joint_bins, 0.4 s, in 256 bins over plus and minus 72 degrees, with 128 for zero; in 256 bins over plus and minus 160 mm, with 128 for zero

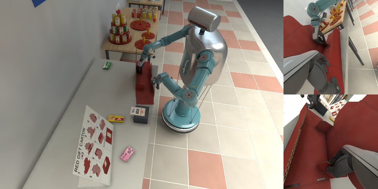R joints 50 27 -53 94 45 -65 -4, 529 -84 834, 6 -9 -99, 62 78 -3, 0, tips 14 40 123, 17 51 125, 6 45 63. L joints 56 59 -71 124 59 -51 6, 400 162 858, -1 2 -100, -55 84 2, 26, tips 16 -19 107, 16 -76 108, 6 -44 74. Torso joints 299. Base. Camera 555 1197 1912, -3 -66 -75, -100 0 4

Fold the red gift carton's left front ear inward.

128 128 128 128 128 128 128 0 129 128 128 128 128 128 128 128 128 127 131 131 138 119 117 150 91 128 128 128 128 128 128 128 128 128 128 128 128 128
